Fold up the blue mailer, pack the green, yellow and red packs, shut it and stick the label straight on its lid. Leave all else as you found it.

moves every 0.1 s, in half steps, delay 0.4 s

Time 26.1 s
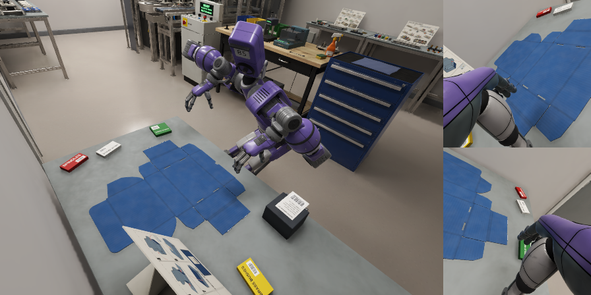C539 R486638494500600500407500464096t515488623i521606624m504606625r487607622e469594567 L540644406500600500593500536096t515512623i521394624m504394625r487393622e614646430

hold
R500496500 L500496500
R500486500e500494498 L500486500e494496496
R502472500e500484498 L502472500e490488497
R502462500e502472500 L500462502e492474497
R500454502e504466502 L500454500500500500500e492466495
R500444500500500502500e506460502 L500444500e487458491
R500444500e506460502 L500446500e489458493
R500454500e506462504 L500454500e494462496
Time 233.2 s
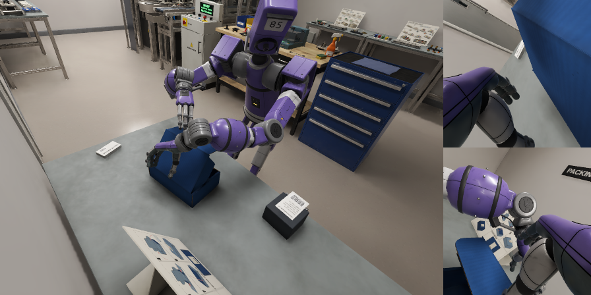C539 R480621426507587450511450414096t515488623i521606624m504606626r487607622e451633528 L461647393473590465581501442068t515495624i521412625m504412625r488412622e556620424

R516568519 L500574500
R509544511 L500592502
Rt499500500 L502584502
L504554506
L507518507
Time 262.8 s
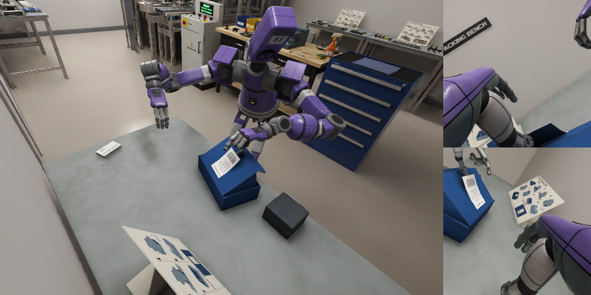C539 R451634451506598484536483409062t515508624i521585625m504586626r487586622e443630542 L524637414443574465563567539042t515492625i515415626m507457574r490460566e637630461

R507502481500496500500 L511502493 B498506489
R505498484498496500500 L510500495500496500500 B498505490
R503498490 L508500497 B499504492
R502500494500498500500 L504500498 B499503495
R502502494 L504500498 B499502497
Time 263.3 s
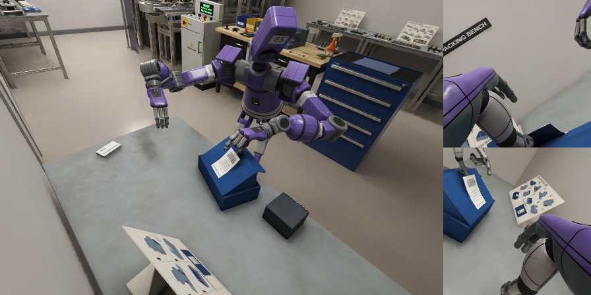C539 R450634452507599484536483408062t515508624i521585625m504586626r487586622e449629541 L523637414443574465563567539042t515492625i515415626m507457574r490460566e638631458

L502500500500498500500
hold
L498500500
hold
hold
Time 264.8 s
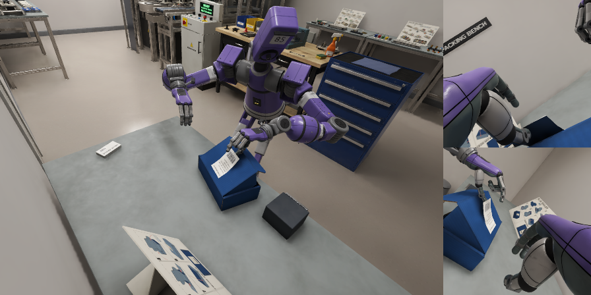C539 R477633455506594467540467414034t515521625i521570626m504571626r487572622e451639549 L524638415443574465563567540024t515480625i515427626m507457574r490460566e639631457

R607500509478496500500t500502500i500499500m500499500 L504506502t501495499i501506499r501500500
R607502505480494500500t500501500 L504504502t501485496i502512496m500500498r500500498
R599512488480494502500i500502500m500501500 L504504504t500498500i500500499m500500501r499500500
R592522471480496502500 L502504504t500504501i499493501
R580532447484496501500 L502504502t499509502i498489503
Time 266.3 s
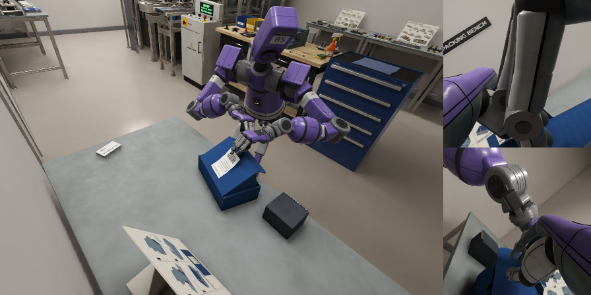C539 R541642441509574434548438437016t515531624i521562625m504562625r487563622e479663530 L527641416443574465563567539006t515468624i516438626m506457575r490460566e642633459

R485528493
R483532491
R486532497
R491552519
R495570539
R490556527t499498500
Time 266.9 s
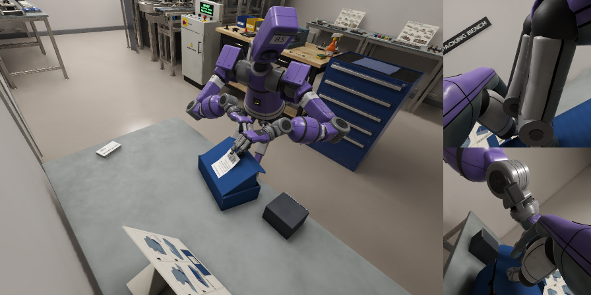C539 R539645440509574433548438438016t515532624i521562625m504562625r487563622e479664532 L527641417443574465563567539006t515468624i516438626m506457575r490460566e642633459

R482530503
R483512493
hold
hold
hold
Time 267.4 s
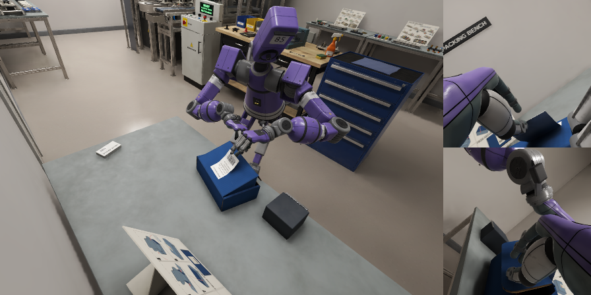C539 R537658445509574433548438438016t515532624i521562625m504562625r487564622e477670543 L527641417443574465563567539007t515469624i516438626m506457575r490460566e642633459

Rt500501500
Rr501499499 L500498500
R513484511 L510474497
R528462524t500498500i500502500m500502500r500501500 L520442496t500501500i499499500
R508450546504502504500t500492500i500508500m500508500r500508500 L520446496500508498500t500507500i499493500
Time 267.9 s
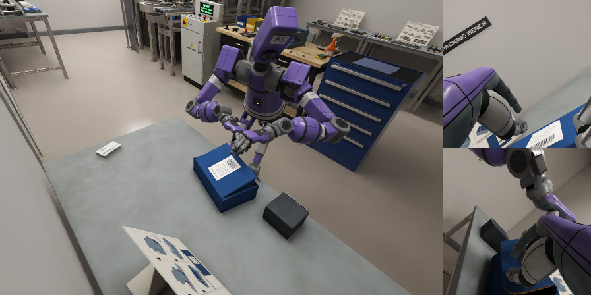C539 R535660444509574433548438438017t515531624i521562625m504562625r487563622e476670544 L527641417443574465563567539007t515469624i516438626m506457575r490460566e642633459

R467454565511504509500t500486500i500513500m500513500r499514501e453466512 L512474497500516494500t500512500i499488500
R437456559513504511500t500483500i500516500m500516500r500513500e433448519 L506490498500520494500t500517500i500484500
R423450546513506511500t500482500i500517500m500517500r500514501e431436516 L504492498502522494500t500518500i500482500
R419448517515506511500t500486500i500513500m500513500r500514500e440430501 L508494495502522494500t500518500i500482500
R415446489515506513500t500492500 L508492495502522496500t500518500i500482500
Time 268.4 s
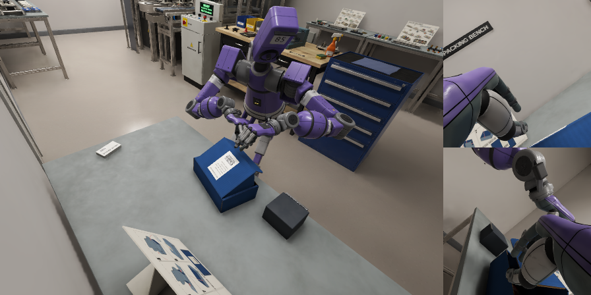C539 R536652451507576435548441436025t515527624i521567625m504567625r488567621e476669543 L531632416443575467565566537012t515472624i515434626m506457575r490460566e645626459

R413446471515506513500 L506492496502522496500t500516500i500483499
R417448463513506511500 L506494498502522494500t500516498i500486497
R422452452513504511500 L506492500500524494500i500492498
R429458440513506513500 L506492500500524494500
R450472424513506513500 L506494500502522494500e483502491
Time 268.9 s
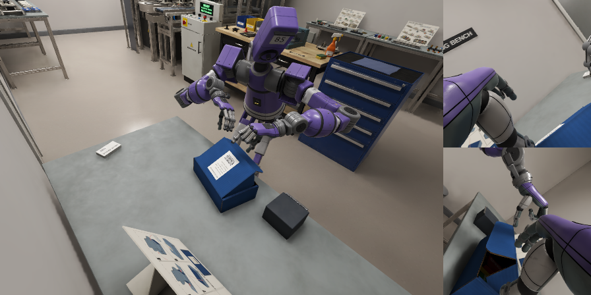C539 R515639457495583445551455427066t515506624i521588625m504587625r487588622e460653544 L532630415441578479574562524054t515500625i515405626m506457575r490460566e646618459

R469488408513506511500 L508494499502522494500
R484500401513506511500 L510494497502522494500
R494506398513506513500 L508494497502522494500
R498510400511506513500 L508492499502522496500
R498518400511506513500 L508492499500522496500
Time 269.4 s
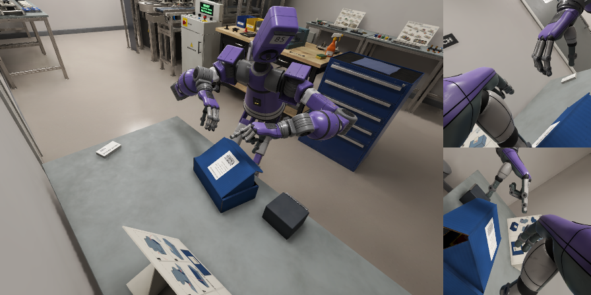C539 R497629441483588456551470419067t515506624i521588625m504588625r487588622e458636534 L534628416443581492581558507072t515513623i515394624m506457575r490460566e643619457

R501534408511506513500 L508494499500522494500
R501550418511506513500 L508494499502522494500
R504562429511504513500 L510492499502522494500
R505568441509504513500 L510492499500520494500
R505550465505504510500 L506494500500514494500
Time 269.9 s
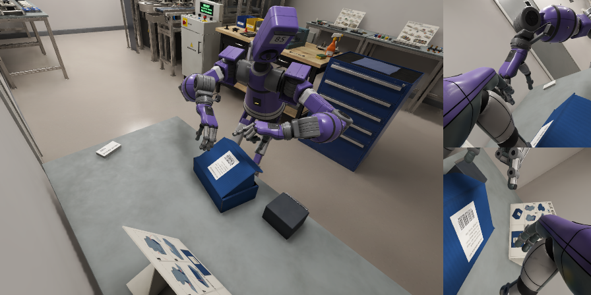C539 R494632414471591469549487414067t515506624i521588625m504588625r487588622e472625513 L536627416446584504584554490072t515513623i515394624m506457575r490460566e637620454

R503520488500502504500 L502498500
hold
hold
hold
hold
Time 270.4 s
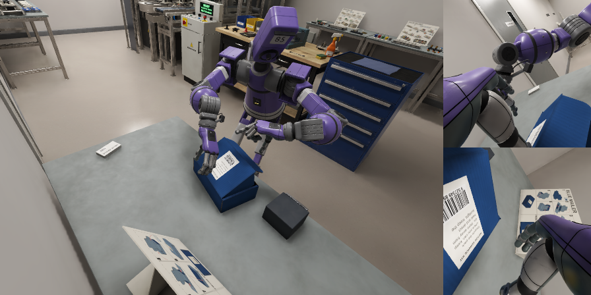C539 R495645400462590479546499411067t515506624i521588625m504588625r487588622e489620501 L539625416452587513583550476072t515513623i515394624m506457575r490460566e629618451

R500502500
R500502498 L500502498
hold
hold
hold
R500540504 L493526511
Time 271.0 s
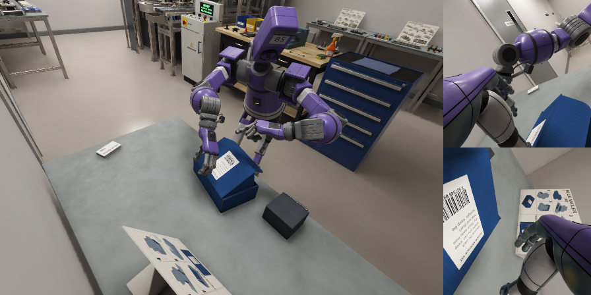C539 R495646400462590478547498411067t515506624i521588625m504588625r487588622e489620501 L539625416452587513583550477072t515513623i515394624m506457575r490460566e629618451

R500580506 L489552519e517520507
R498602506 L488564523e519524509
R500590504 L488558521e515524509
R508554503 L485546509e500520504
R510520505 L486532497
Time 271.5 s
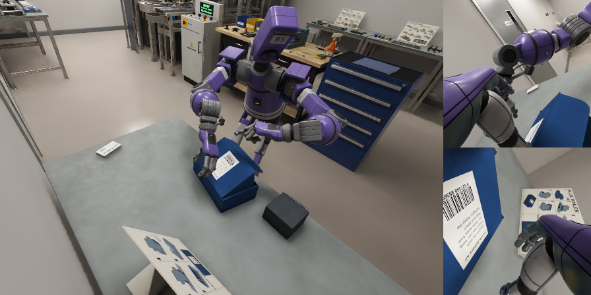C539 R495651401462590478547499412067t515506624i521588625m504588625r487588622e489622502 L538629417452587513584550477072t515513623i515394624m506457575r490460566e629619451

L490520495
L496510498
Lt500499501
hold
hold
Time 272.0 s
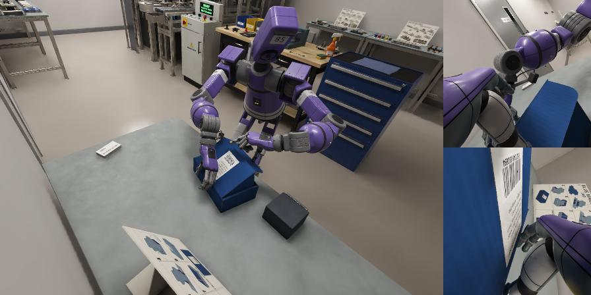C539 R496667402462590478546498411067t515506624i521588625m504588625r487588622e488633504 L534641420452587513583550477073t515513623i515394624m506457575r490460566e631625452

hold
Ri499500500 Lt500499500
L498502498500500502500
R500500502 L494506496
L490510495502500504500t500499501
Ri501500500 L485512493502500506500
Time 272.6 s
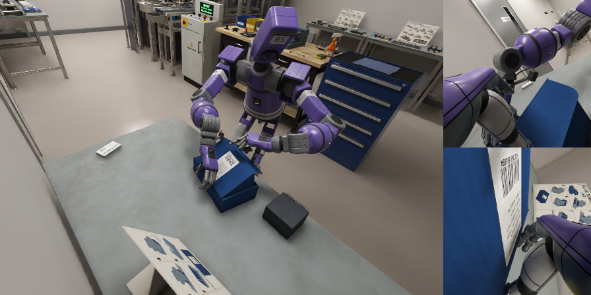C539 R496667402462590478546498411067t515506624i521588625m504588625r487588622e488633505 L534642420452587513584550477072t515513623i515394624m506457575r490460566e630625452

R500500500 L485512491502500506500t499498501
L483510489502500506500
L483508489500500506500
L483506489501500508500t498496501
L483504489503500508500
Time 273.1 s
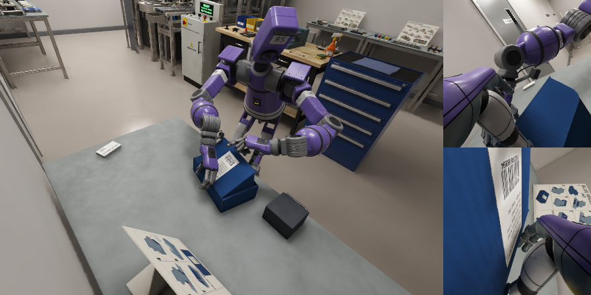C539 R497666402462590478547498411067t515506624i521588625m504588625r487588622e488633505 L532644418449585514582553477074t516514623i515394624m506457575r490460566e628627452

Lt496495501
hold
Lt496494502
hold
L498502500498502500500
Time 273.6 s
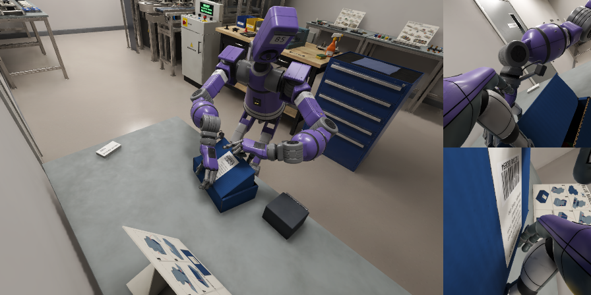C539 R497666402462590478546498411067t515506624i521588625m504588625r487588622e488633505 L528645416445582516579557479074t517514622i515394624m506457575r490460566e623629451

L498512502498506494500
L498520504495510488500t496495501
L496526506495512486500
Ri501500501 L497526508495514484500
L499528510490516479500
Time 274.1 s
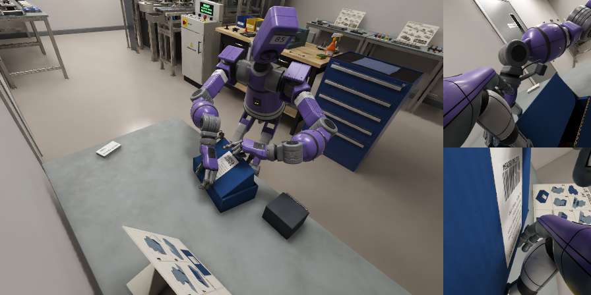C539 R497666402462590478546498411067t515506624i521588625m504588625r487588622e488633505 L528646416446582515579557478072t516512623i515394624m506457575r490460566e623630451

L497528514488518473500t497497500e471476492
L497526516488518473500e471474492
L499522516486520475500
Ri501499499 L503516514486516475500t498497501
L505512512486512477500t498498501
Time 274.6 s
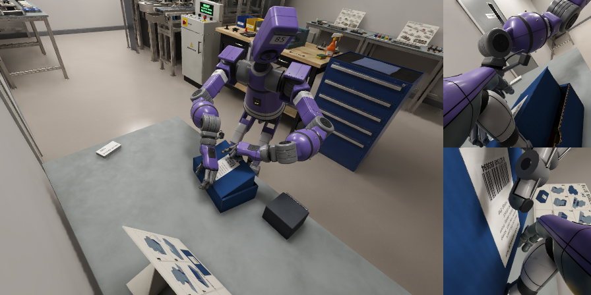C539 R497666402462590478546498411068t515506624i521589626m504588625r487588622e488633505 L528653418462591516584541465070t515510623i515394624m506457575r490460566e617627450

L515514509491504485500t498498501
L524516504496496494500i503502501
Ri501501500 L526522504
L518524505500500498500t500501500i502503501
L510526505t502502499
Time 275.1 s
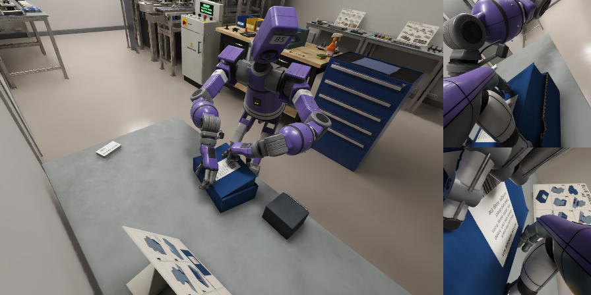C539 R496666402462590478546498411067t515506624i521587625m504588625r487588622e488633505 L530658421484598509585518451073t516512623i513393623m506457575r490460566e612622448

Ri500501500 L506524504i501503501
L504516502t502501500
R498498498 L504502500500498500500
R490486495 L510468497500492504500
R483466491t500503500i500497500m500497500r500497500 L520438494502486506500e536474503
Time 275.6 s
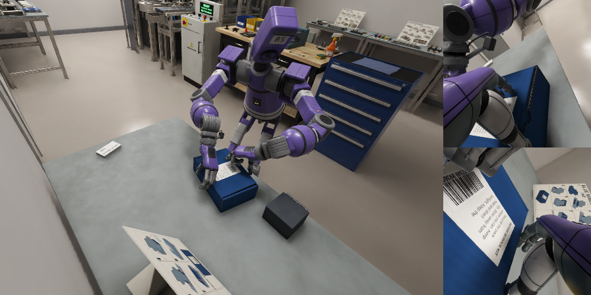C539 R497666402462590478546498411067t515506624i522588625m504588625r487588622e488633505 L534664422486599508587516453072t514512623i515394623m506457575r490460566e617624449

R487432493t500509500i500491500m500492500r500492500 L530436475503484508500i499500500e534472503
R498414498t500513500i500487500m500488500r500488500 L536450455503482508500i499499500e524480502
R512438503505500492500t500512500i500488500m500488500r500488500 L539462441503482508500e516486503
R523474508511500483500t500504500i499498500m500499500r500494500 L541468436503484508500i500499500
R525488512512500479500t501515498i499492499m500496499r500496500 L541470434503484508500
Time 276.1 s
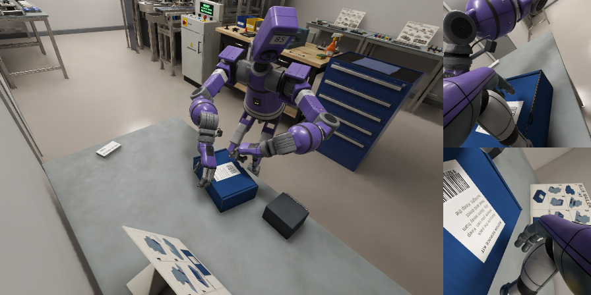C539 R494661401462590478546498411065t515507624i521586625m504586625r487587622e488631504 L538656421482598507589519459071t515512623i516396624m506457575r490460566e622622450

R527492512512500479500t500501500i500498500m500498500 L539472437503482508500
R527496512510500479500t500506499i500495499m500495499 L539470437503482508500
R527502512510502479500t499496501i500501501m500499501 L541470436503482508500
R525508514512502479500e502492498 L539470437503482508500
R525512514512500479500e498490500 L535472441500484506500
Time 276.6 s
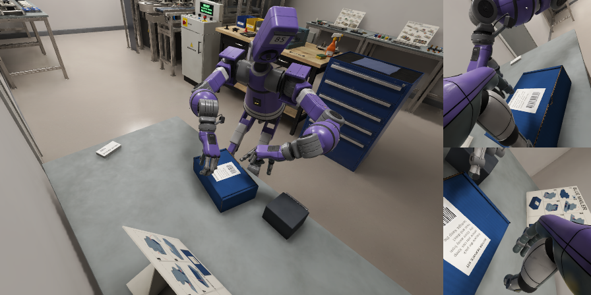C539 R499650403473595485547499411034t515524624i521572625m504575625r487574622e489622501 L548647405474596506593527475072t515512623i515394624m506457575r490460566e626619450

R523514514512500477500e500498500 L521482464500490504500
R523514512510500479500t500499500e502502498 L507494487
R515508507507500487500e500498500
hold
hold
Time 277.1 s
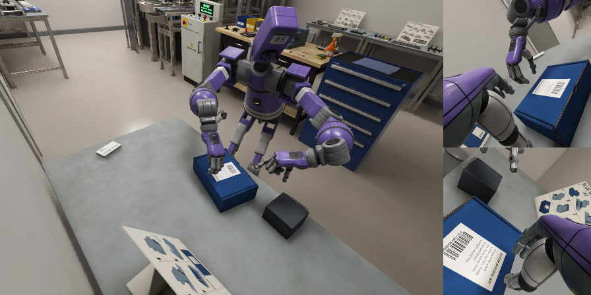C539 R507651407492600496546500411036t515522624i521572626m504573626r487573622e491621501 L559639389466594504593534490072t515512623i515394624m506457575r490460566e621614449

hold
R500500500
R500504500
R500528502
R500550504
R500550504
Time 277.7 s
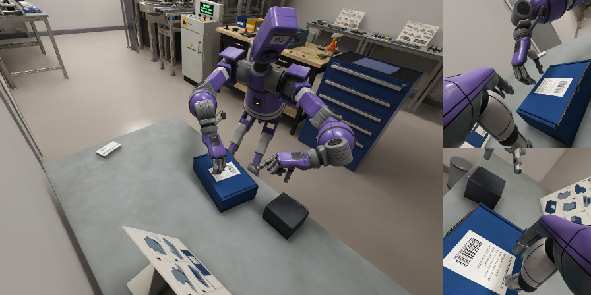C539 R510653409500600500546500411037t515521624i521572626m504573626r487573622e491620501 L559638388466594504593534490072t515512623i515394624m506457575r490460566e620614448

R500536502
R500522502
hold
Rt501500500m501500500
hold
